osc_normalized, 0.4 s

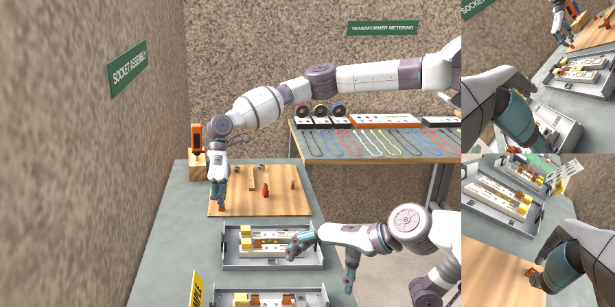R 838 -64 904, -1 -1 -100, 7 100 -1, 7, tips 21 39 153, 23 78 155, 9 54 93. L 557 345 971, 31 -4 -95, -84 45 -30, 119, tips 21 14 152, 30 -130 154, 6 -130 154. Base. Camera 698 1068 1592, 9 -91 -41, -100 -9 -1

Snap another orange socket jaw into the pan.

[0.003, 0.001, -0.086, 0.000, 0.000, 0.000, 0.88, 0.000, 0.000, 0.000, 0.000, 0.000, 0.000, 0.000, 0.000, 0.000, 0.000, 0.000, 0.000, 0.000, 0.000, 0.000, -1.00, 0.000, 0.000, 0.000, 0.000, 0.000, 0.000, 0.000, 0.000, 0.000, 0.000, 0.000, 0.000]
